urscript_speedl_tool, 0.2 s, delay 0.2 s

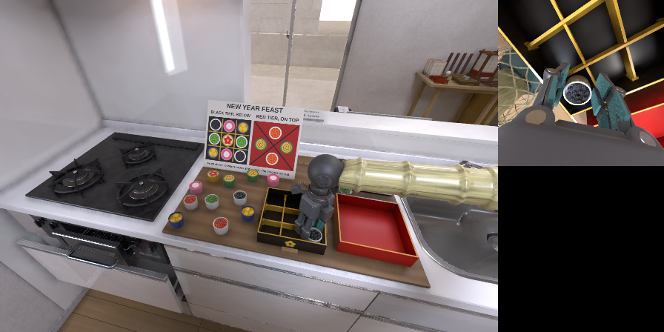R 191 585 433, 0 100 0, 85 0 53, 49. Base. Camera 651, 0 61 79, 100 0 0

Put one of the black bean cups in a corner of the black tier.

speedl(in_tool([-0.001, 0.001, 0.002, 0.00, 0.00, 0.00]), a=5)
rq_move(109)
set_base([0.000, 0.000, 0.00])
